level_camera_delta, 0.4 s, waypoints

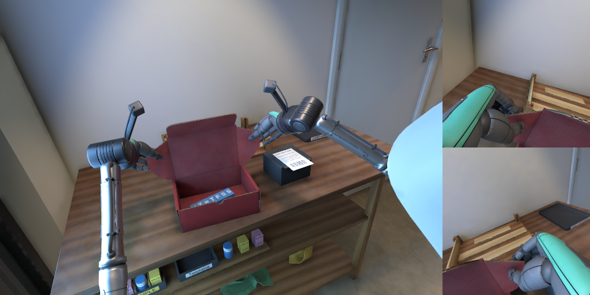R 63 330 664, -70 66 27, 36 -1 93, 0, tips 14 38 124, 21 52 125, 4 55 126, -13 60 122, -27 51 109. L -215 329 591, 47 67 57, 77 1 -64, 0, tips 15 -37 124, 21 -51 125, 4 -54 125, -12 -57 122, -28 -52 110. Base. Camera 507, -5 48 88, 100 10 0

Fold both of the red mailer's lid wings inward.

R495500494500524501499t503507498i500498499m501496498r500498499l500500500 L521501489499465499501t500493498i500504498m500502499r500502499l501501500 B500500500
